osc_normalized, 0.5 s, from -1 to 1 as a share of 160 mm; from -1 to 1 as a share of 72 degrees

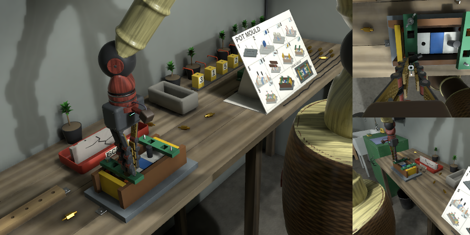R 556 200 126, 2 0 -100, -36 -93 -1, 11. Camera 144 901 693, 33 -81 -49, -94 -33 -7

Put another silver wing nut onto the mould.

[0.001, 0.005, 0.079, 0.000, 0.000, 0.000, 1.00]
